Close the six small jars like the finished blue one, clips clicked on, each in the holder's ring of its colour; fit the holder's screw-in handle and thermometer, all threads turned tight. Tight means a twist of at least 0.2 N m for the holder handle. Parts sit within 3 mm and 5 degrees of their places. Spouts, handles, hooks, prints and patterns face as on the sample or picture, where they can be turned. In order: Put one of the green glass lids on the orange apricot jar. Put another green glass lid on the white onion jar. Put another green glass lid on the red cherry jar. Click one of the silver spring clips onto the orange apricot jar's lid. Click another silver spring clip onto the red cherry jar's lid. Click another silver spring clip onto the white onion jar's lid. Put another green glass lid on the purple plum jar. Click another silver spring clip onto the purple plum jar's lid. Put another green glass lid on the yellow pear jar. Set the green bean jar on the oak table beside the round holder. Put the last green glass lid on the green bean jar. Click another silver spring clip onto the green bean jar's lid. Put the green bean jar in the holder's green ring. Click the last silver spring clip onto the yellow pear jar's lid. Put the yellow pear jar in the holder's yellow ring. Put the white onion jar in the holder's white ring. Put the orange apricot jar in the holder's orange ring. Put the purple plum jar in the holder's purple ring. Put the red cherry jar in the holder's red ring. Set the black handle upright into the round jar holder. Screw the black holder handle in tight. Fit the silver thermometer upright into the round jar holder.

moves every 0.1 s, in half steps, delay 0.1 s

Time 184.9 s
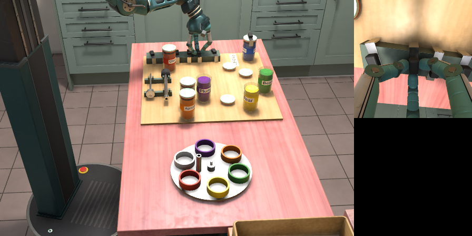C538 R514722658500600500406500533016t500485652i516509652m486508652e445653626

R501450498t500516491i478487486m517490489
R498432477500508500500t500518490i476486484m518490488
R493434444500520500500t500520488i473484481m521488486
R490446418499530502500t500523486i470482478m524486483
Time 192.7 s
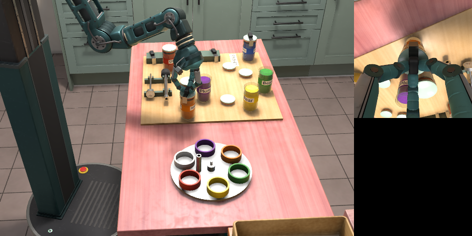C538 R503703559501600500436501577012t500486651i514508651m490506649e430668586

R500498500t500499500i501500500m499501500
R500496500t500499499i501501499m499501499
Rt500498499i501501499m498501499
R501486506505504496500t500498499i502501499
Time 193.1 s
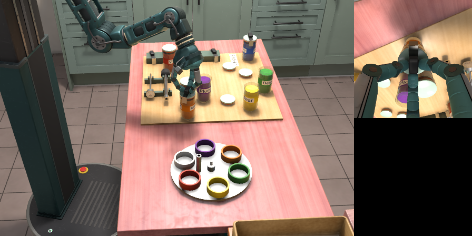C538 R503702559501600500436500577017t500483652i517510652m488507650e430668586

R503466518516512489500m498501500
R502458534528522482500t500499500i500500501
R503470549539532475500t500498501i501500501m497502502
R502486558546538475500t500497501m496502502
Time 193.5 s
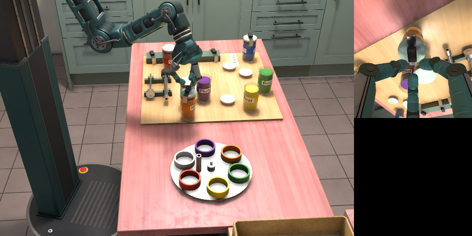C538 R503696563509599511443496582021t500481651i518510651m486508649e430668585

R501492559550540477500t500497501i501501500m496502502
R500496561550540477500t500498501m497502502
R497498562552542481500i501501501
R495498561552542485500
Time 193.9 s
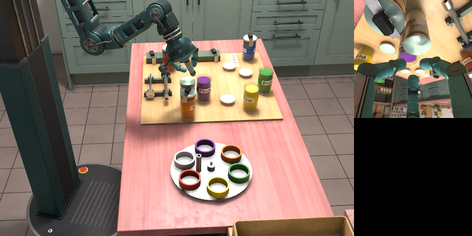C538 R504694577534586538466473590027t500478652i519511652m482510652e422671586

R493500560551544490500
R492502561552544492500
R490502562552544497500m499500500
R489502564551546501500
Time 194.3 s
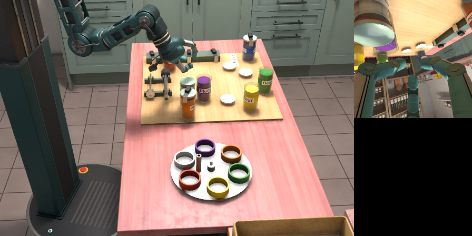C538 R503693591556564553492441580028t500477652i520511653m481511653e411673589

R487504563552546504500
R485504561552546507500
R481502561549546512500
R479502560547546515500
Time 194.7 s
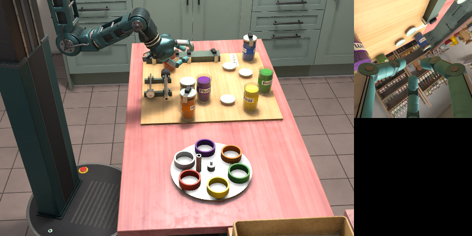C538 R501693605573545551517415550029t500477652i520511653m480511653e400674592

R480504558545546519500
R478504557544546520500
R478504554542544524500
R476504553540544527500
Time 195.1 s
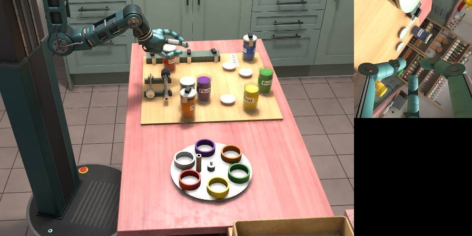C538 R496694617583541538540409510029t500477652i520511653m480511653e392674592

R475504551538544531500
R475502551536544532500
R473504551534544536500
R471504550531542538500
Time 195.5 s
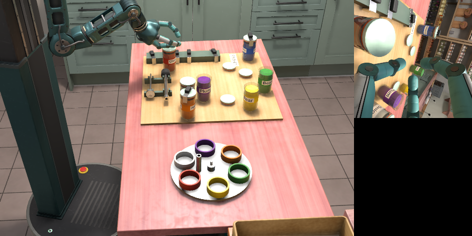C538 R490695629583551522555423469029t500477652i520511653m480511653e393674591

R469506549527542543500
R469506549526544545500
R468506548524544548500
R467508545520542550500
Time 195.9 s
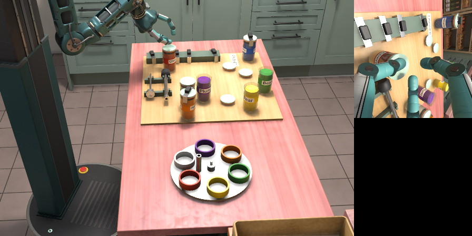C538 R483697639569571510559451436029t500477652i520511653m480511653e401674594

R466510543517542553500
R465512542514542553500
R463514540511540554500
R462520538508538555500
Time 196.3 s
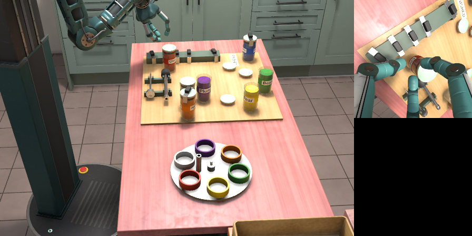C538 R475699649539592502548482414029t500477652i520511653m480511653e411673601

R463534533504536554500
R472544525501528543500
R485548512
R496540502
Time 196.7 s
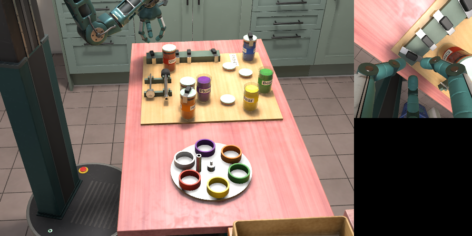C538 R466706656502600499528499404029t500477652i520511653m480511653e418671605

R499520497
hold
hold
R500500500
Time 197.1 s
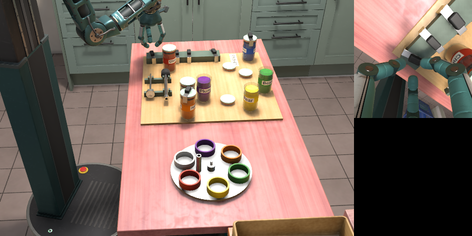C538 R466712656500600500527500404029t500477652i520511653m480511653e417671605

R500514500
R500538500502500501500
R499550497
R499542497
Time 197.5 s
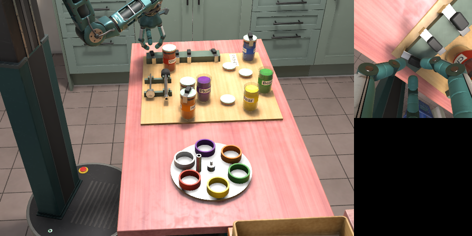C538 R466716656500600500527500404029t500477652i520511653m480511653e416672604

R500526500
hold
hold
hold
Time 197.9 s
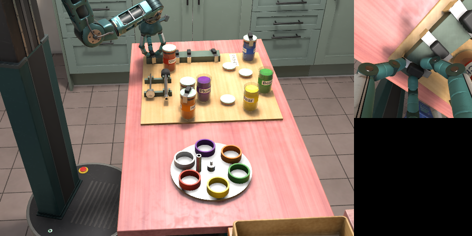C538 R466722656500600501527501404029t500478652i520511653m480511653e415672603

Rt500502500i497498500m502499500
Rt500504500i495497500m505497500
Rt500505500i495497500
Rt500505500i495497499m505497499
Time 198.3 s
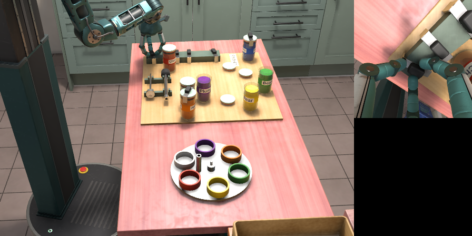C538 R466722656500600501527501404024t500480652i518510653m482510653e415672603

Rt500504498i493496497m506497497
Rt500514492i480488487m520489487
R500496500t500523486i469482476m531482477
R500466500t500523485i467481472m533481473
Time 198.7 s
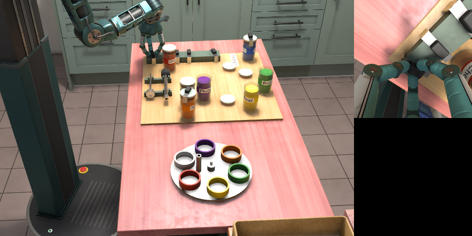C538 R466722656500600501527501404014t500486650i514508652m486508652e415672603

R500428500t500523485i466480471m534481472
R504402498499502502500
R509394494499508502500i466480471
R521418482500528500500m534481471
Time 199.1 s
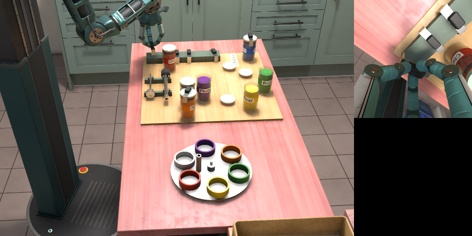C538 R466708656500600501526501403011t500488649i513507651m487508651e418671605

R534446469500548500500
R539466463499558502500
R541474462499560502500
R541482462498558499500
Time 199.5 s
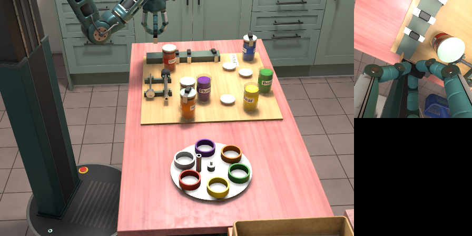C538 R472695651499600501496501400011t500488649i513507651m487508651e421670605

R542486463498558499500
R539494463498558499500
R537500467500554500500
R528508475500540500500t500521487i465481470m535481471
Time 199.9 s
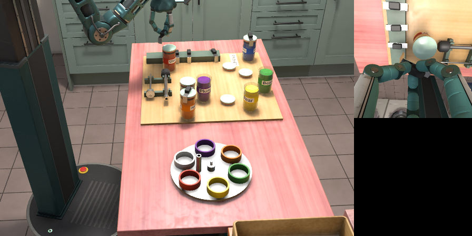C538 R481691642499600500453500412011t500488649i513507651m487508651e423670604

R518514483499526497500
R508512491499514497500
hold
Ri465481470m535481471
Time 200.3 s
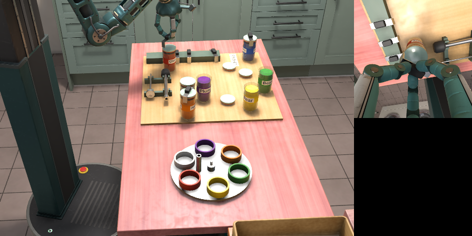C538 R486694638500600501434501425011t500488649i513507651m487508651e422670602

Ri465481470m535481471
R500504500i465482470m535481471
R500520500499498502500i465482470m535481471
R500536500i465482470m535482471
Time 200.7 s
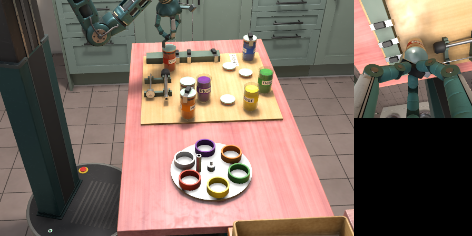C538 R486694638500600501434501425011t500488649i513507651m487508651e422670602

R500536500i465482470m535482470
R500528500i465482470m535482470
R500520500i465482470m535482470
R500512500i465482470m535482470
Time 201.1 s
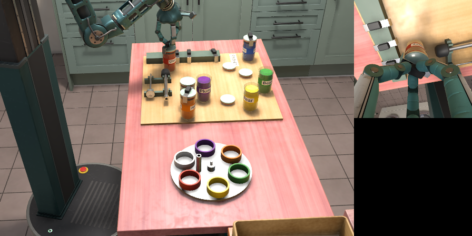C538 R486702638499600500435500424011t500488649i513507651m487508651e419671601

R500510500i465482470m535482470
R500512500i464482469m535482470
R498514499i465482470m535482470
R498520499i465482470m535482470
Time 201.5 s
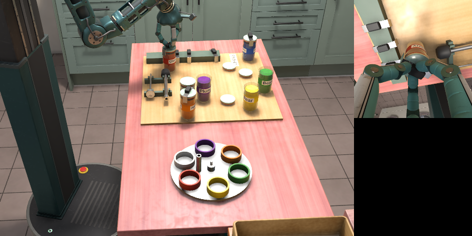C538 R486703638500600501435500424011t500489649i513507651m487508651e419671601

R498524499t500520488i465482470m535482471
R498528499t500522486i466481472m533481473
R497528498
hold
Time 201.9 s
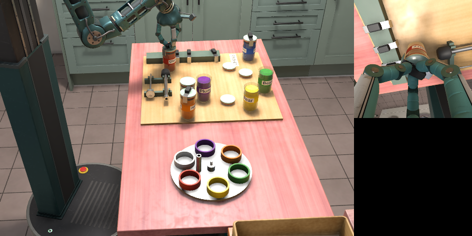C538 R486703639501600501435502424010t500490648i512507651m487508650e418671601

R497516498
R497502498
R498500499
R498500499
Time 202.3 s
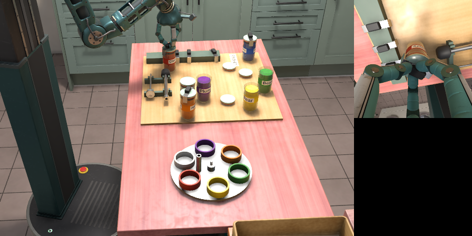C538 R486703638500600500435500424010t500490648i513507651m487508651e418672601

hold
hold
hold
R500500500t500518488i470483476m530483477
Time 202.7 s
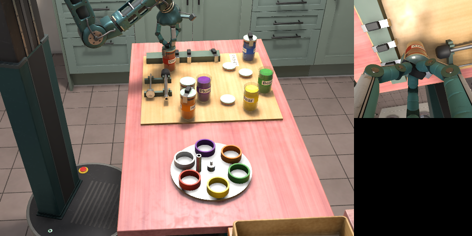C538 R486703638500600500435500424010t500490649i513507651m487508651e419671601

R500498500t500508495i486492492m514492492
Rt500499500i500500501m500500501
R500496500t500499500i501500500m499500500
Rt500499500i501500500m499500500
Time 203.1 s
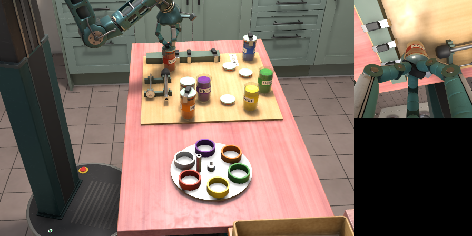C538 R486703638500600500435500424014t500488649i514508652m485509652e419671601

R499494502500498500500t500498500i501500499m499500499
R499478506500492500500t500498500i501501499m499501499
R496462514500484500500t500498500
R490468527500470500500t500499500
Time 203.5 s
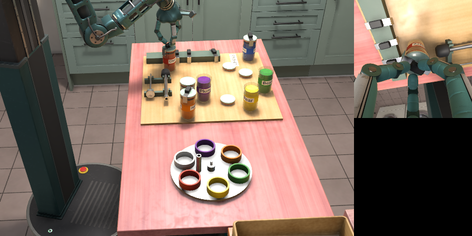C538 R485699639500600500438500422018t500486649i516509651m484509651e420671601

R486480538500456500500t500497501i502501500m499501500
R485492543500452500500t500495502i503502501m498501501
R485498543500452500500t500494502m498501501
R485502543500450500500t500496502m498501501
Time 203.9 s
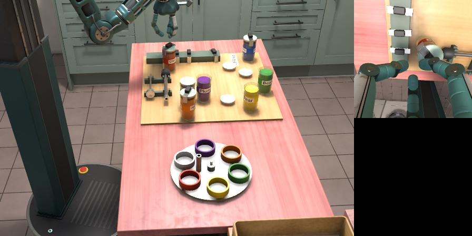C538 R482696647500600500465500406023t500481651i518510652m482510651e424670605

R486508541502452501500t500497502
R487524536502458501500t500498501
R488542530500464500500
R494556517500478500500
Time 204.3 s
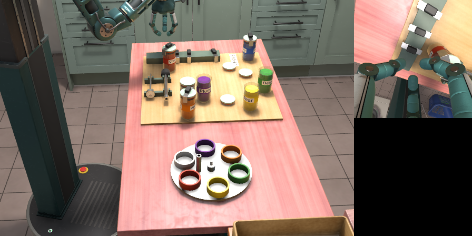C538 R479699656500600500499500400027t500478652i519511652m481511652e426668608

R497560505
R498548499
R501532498
R501516498
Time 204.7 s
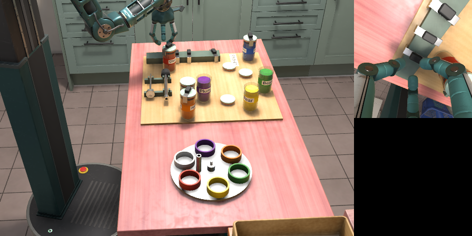C538 R479710657500600500505500400028t500477652i519511652m481511652e424669608

hold
hold
R499526497500502500500
R500552496500504500500
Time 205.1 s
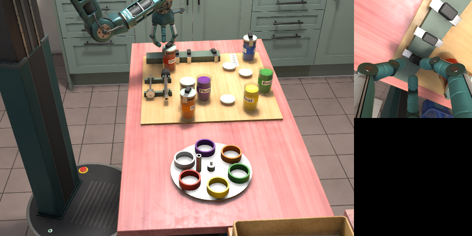C538 R479712657500600500505500400028t500477652i519511652m481511652e424669607

R500548496
R501530498
R500516500
hold
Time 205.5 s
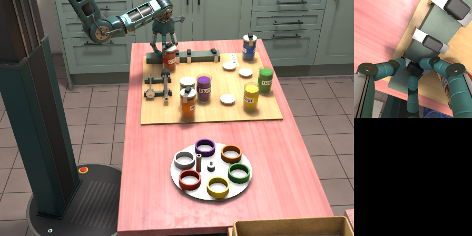C538 R479721656500600500503500400028t500477652i519511652m481511652e423670606

hold
hold
hold
Rt500501500i499499500m501499500
Rt500504500i496498500m504498500
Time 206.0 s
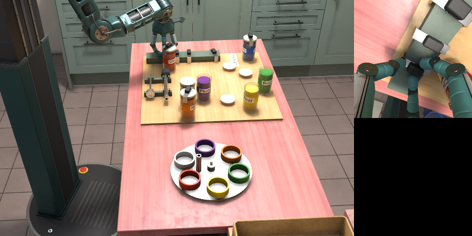C538 R479722657500600500503500400027t500478652i519511652m481511652e422670606

hold
Rt500504500i496498500m504498500
Rt500504500i497498500m503498500
Rt500508496i488493494m512493494
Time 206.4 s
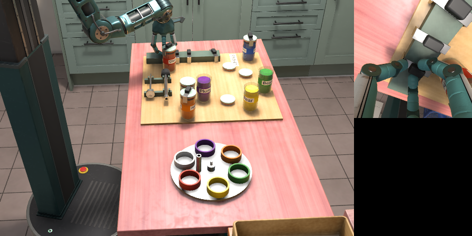C538 R479722657500600500503500400019t500482652i516509652m485509652e422670606

Rt500519489i475486482m525486482
Rt500524484i467481472m533481472
R500494500i467481472
R500458500m533481472
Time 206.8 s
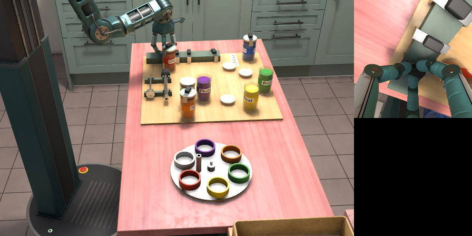C538 R479722656500600500503500400011t500489649i513508651m487508651e422670606

R502414501i467481472
R502386501t500520487
R502376497500502500500
R511394464499518502500
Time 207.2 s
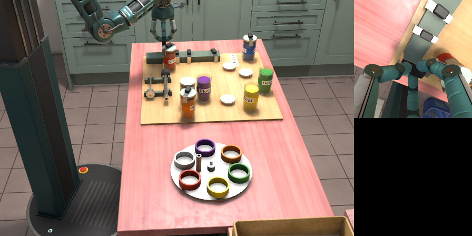C538 R479702656500600500503500400011t500489648i513508651m487507651e425669608

R522420427499536502500
R531450397499550502500
R537472381500558500500
R536486374500560500500
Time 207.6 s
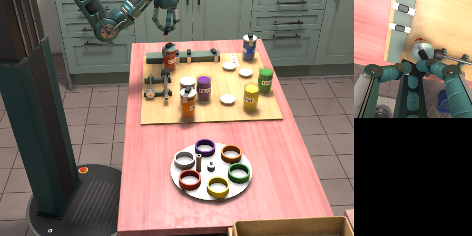C538 R484687640500600500474500403011t500489648i513508651m487507651e429668605

R535492376499560502500
R537496377497560501500
R540502376497562501500t500519488i466482472m534482472
R538506375498562499500i466482472m534482472
